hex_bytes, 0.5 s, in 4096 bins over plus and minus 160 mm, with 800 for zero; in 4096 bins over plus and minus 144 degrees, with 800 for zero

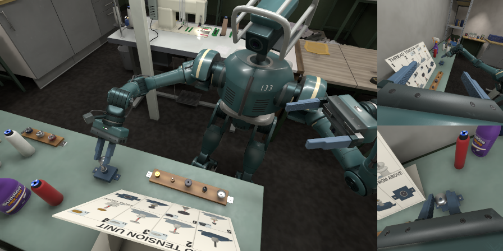R -275 553 348, -30 71 -63, -90 1 43, 29. L 259 309 292, -98 20 1, 2 7 100, 110. Base. Camera 1509, 2 74 67, 100 -2 0

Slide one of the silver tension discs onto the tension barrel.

7818B58D87E77FD815C0A800800800800800800000800800800
